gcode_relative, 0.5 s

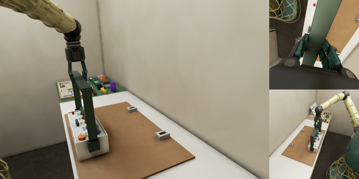R 600 -190 341, 0 0 -100, 100 -7 0, 43. Base. Camera 435 -1068 538, 45 84 -30, 87 -48 -5

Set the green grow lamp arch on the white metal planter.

G91 G1 X-0.3 Y0.2 Z-13.3 A0.0 B0.0 C0.0 S33.5
